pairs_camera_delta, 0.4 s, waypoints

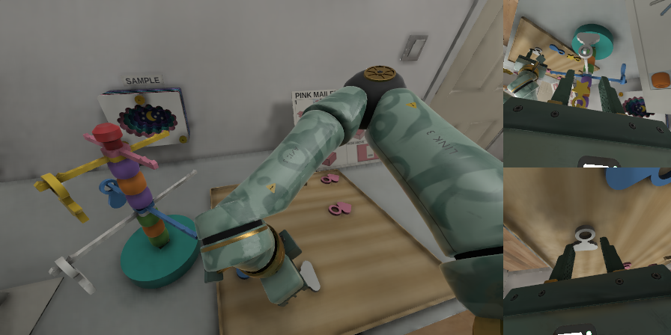R 75 199 339, 46 60 65, -40 -51 76, 42. L -309 85 164, 44 36 82, -74 -37 56, 40. Base. Head -27 34. Camera 399, 0 -82 -57

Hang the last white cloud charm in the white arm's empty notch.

R: position x=+4 y=+17 z=+15 rotation rx=+0.0 ry=-0.1 rz=+0.5 | L: position x=+0 y=+0 z=+0 rotation rx=+0.1 ry=-0.5 rz=+0.1 | base forward=+0 left=+0 turn_left=+0.0 | head pan=+0.3 tilt=+0.4
